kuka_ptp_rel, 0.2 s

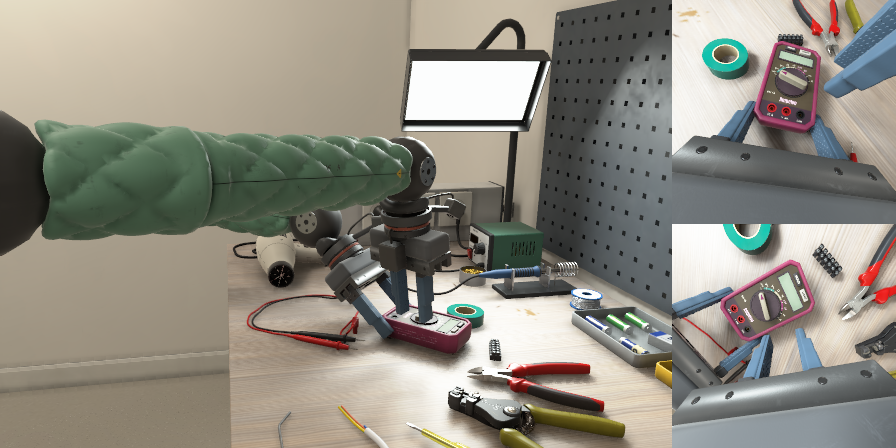R joints 86 -5 -92 31 87 -78 6, 1067 124 68, 13 5 -99, 52 -86 3, 33. L joints 71 37 -77 71 87 -39 -17, 1064 196 20, 54 -51 -67, -69 -73 0, 74. Torso joints 610. Camera 810 -615 391, 18 95 -25, 98 -19 0

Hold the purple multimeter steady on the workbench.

L: PTP_REL {A1 0.04, A2 0.22, A3 -0.67, A4 2.61, A5 -2.83, A6 0.39, A7 3.95}
L: GRIP(63.8)
